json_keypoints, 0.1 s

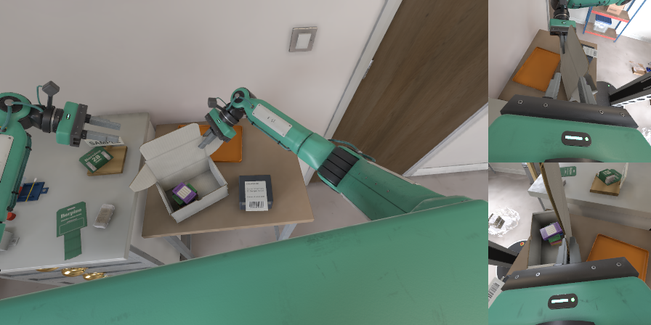R 630 35 191, -24 78 -58, 94 34 7, 3. L 612 260 329, -2 -85 -53, -100 2 0, 36. Base. Head -11 57. Camera 125 -12 837, 52 -11 -84, -20 -98 0
{"right": {"points": [659.1, -58.4, 260.3, 619.6, 31.3, 190.1, 640.9, 39.0, 191.5]}, "left": {"points": [614.5, 362.2, 393.1, 584.4, 261.0, 329.6, 640.0, 259.9, 329.3]}, "base": [0.0, 0.0, 0.000], "head": [-0.201, 1.001]}

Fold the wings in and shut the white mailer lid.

{"right": {"points": [651.6, -63.6, 258.8, 615.0, 27.6, 188.9, 637.3, 34.5, 190.3]}, "left": {"points": [614.6, 362.1, 393.0, 584.5, 261.0, 329.4, 640.1, 259.9, 329.1]}, "base": [0.1, 0.0, 0.000], "head": [-0.200, 1.001]}
